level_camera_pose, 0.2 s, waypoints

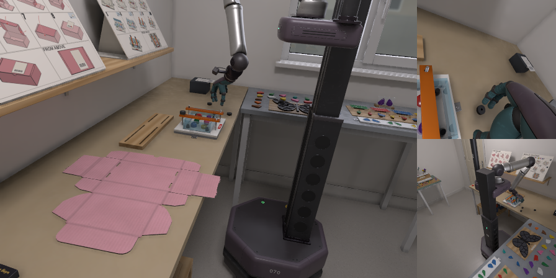R 79 420 1362, 0 100 0, -51 0 86, 48, tips 15 16 125, 24 78 125, 6 78 125, -10 40 66, -21 39 59. Base. Camera 1294, 3 42 91, 100 -7 0
R520605591500600500449500586048t500500500i500500500m500500500r500500500l500500500 B500500500

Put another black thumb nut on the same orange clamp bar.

R525606596500600500431500573048t501500500i500501500l500499499
